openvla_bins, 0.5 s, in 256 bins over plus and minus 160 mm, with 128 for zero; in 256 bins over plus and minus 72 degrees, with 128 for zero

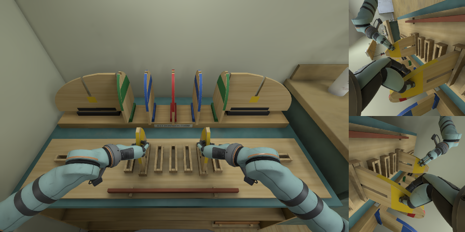R 117 102 553, -1 -18 98, -100 2 0, 6, tips 13 30 104, 15 49 104, 4 49 105. L -125 103 553, 1 -18 98, -100 -1 0, 6, tips 13 -28 104, 22 -47 105, 4 -47 105. Base. Head 0 42. Camera 650, 0 -68 -73

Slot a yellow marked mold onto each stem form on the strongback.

140 78 83 131 127 124 0 127 128 128 128 128 128 128 128 128 116 78 83 130 129 133 0 128 128 128 128 128 128 128 128 128 128 128 128 128 128
